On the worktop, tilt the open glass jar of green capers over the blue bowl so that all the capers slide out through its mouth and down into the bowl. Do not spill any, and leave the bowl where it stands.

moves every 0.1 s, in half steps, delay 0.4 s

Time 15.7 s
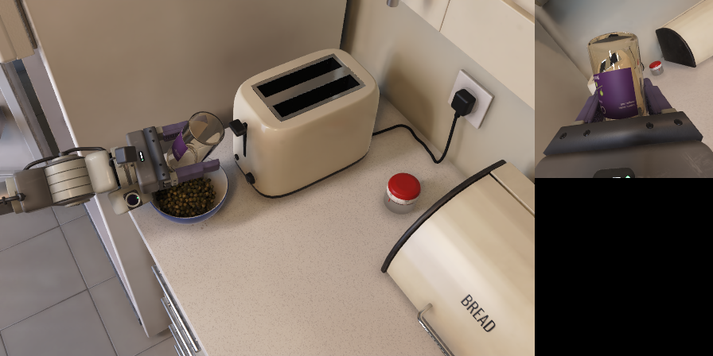C553 R484685409594500535533532411065e357673347

hold
R504502498505500504500
R509506495510500510500
R517516488520500523500
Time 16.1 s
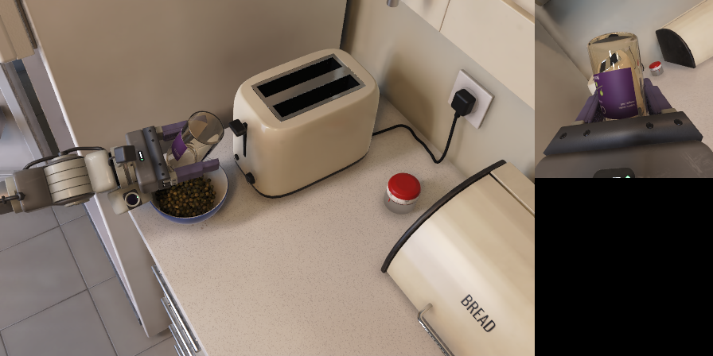C553 R484685409594500535533532411065e357673347

R524524483530502536500
R530530475540506549500
R531534471550508556500
R529536466557512560500
R524534466563516559500
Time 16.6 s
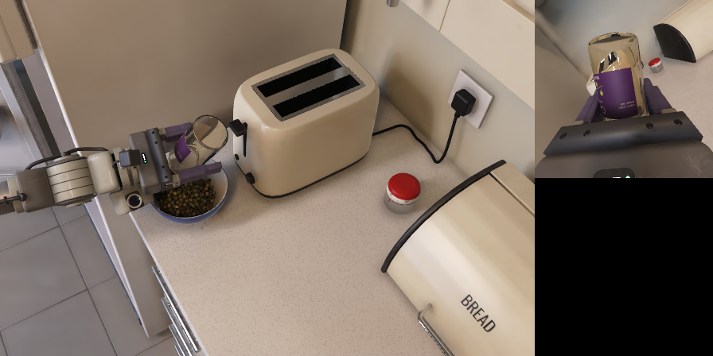C553 R486687408593506535530542414065e358672348

R517528465565520556500
R513522467566524552500
R509516466570526547500
R506510466572528541500
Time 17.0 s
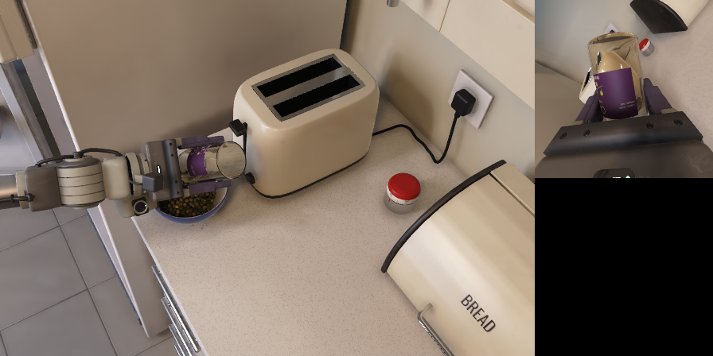C553 R490691404591521535513567427065e359665351

R504508465574528535500e502472507
R502504468575528533500e502482504
R502506468575530531500e500486503
R499504472575530531500
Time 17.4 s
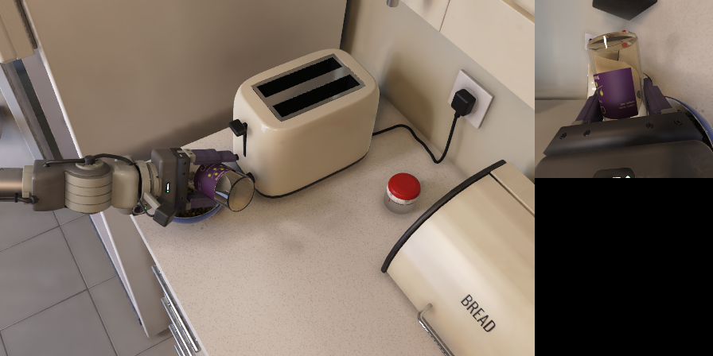C553 R493695398588533533481590460065e363651357

R498506473575530531500
R496502476576530529500
R495500474575530528500
R499496466572528528500
